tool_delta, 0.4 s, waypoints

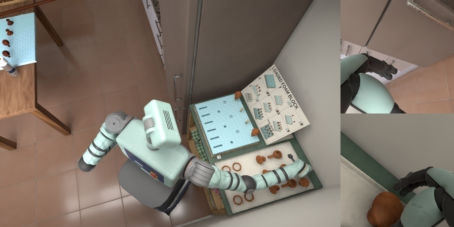R 727 1335 236, 0 100 0, 100 0 10, 68, tips 13 -1 104, 21 79 105, 6 80 105. L -382 1523 557, -14 94 31, -63 16 -76, 81, tips 13 10 103, 18 -89 104, 3 -90 105. Base. Camera 2216, -3 91 42, 100 3 0

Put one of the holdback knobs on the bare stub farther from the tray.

R500500502500500500490t500505500i499495500m500494500 L500500500 B500500500
